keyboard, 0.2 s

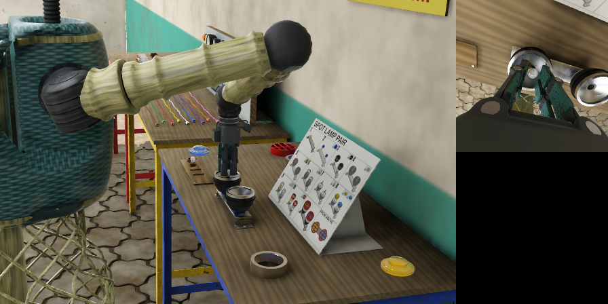R 17 635 1785, 0 100 1, 27 1 -96, 24. Base. Camera 751, 1 31 95, 100 -3 0

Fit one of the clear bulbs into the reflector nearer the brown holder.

> d4 w2
